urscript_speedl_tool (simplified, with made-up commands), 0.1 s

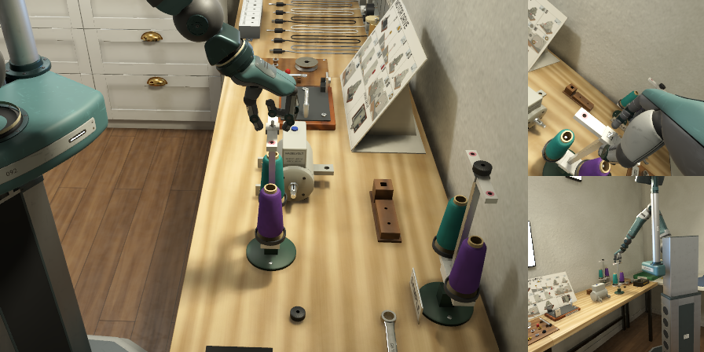R 16 535 868, 0 100 8, 100 0 -5, 18, tips 15 23 124, 15 70 125, 7 43 69. Base. Camera 848, 0 60 80, 100 0 0

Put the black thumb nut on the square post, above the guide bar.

speedl(in_tool([0.001, -0.008, -0.071, 0.00, 0.00, 0.00]), a=5)
rq_move(203)
set_thumb([0.000, 0.000, 0.000])
set_index([0.000, 0.000, 0.000])
set_middle([0.000, 0.000, 0.000])
set_base([0.000, 0.000, 0.00])
